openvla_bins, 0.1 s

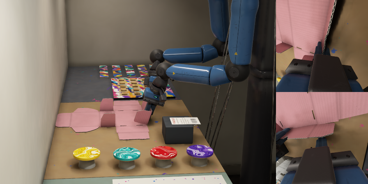R 62 50 2153, -14 99 -6, -7 5 100, 0. L 40 107 1996, -33 88 33, 94 28 18, 7. Base. Camera 717, 0 -96 -30

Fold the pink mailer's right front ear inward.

120 127 133 128 128 129 1 128 128 128 128 128 128 0 128 128 128
